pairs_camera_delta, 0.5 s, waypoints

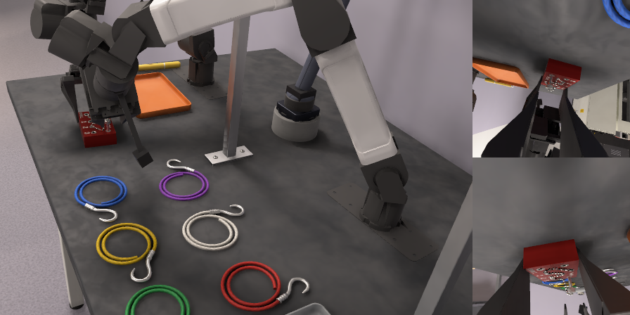R -294 -86 992, 14 99 0, 92 -13 37, 60. L -222 -65 864, -34 13 93, -91 21 -36, 32. Camera 1274, 9 -83 -55

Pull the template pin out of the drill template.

R: position x=+0 y=+0 z=+0 rotation rx=+0.0 ry=-0.1 rz=+0.0 grip=-5 | L: position x=-14 y=-10 z=+26 rotation rx=-0.1 ry=-0.4 rz=+3.5
